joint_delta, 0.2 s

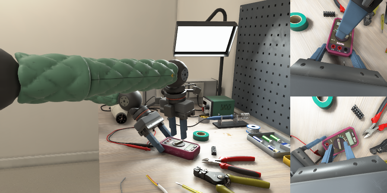R joints 86 -6 -92 30 87 -78 5, 1066 124 66, 13 5 -99, 52 -85 3, 33. L joints 70 37 -78 77 80 -38 -8, 1034 155 16, 54 -51 -67, -69 -73 0, 74. Torso joints 611. Camera 810 -615 391, 18 95 -25, 98 -19 0

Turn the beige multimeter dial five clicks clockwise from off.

R494502501501497505502496 L499500500499500501499489
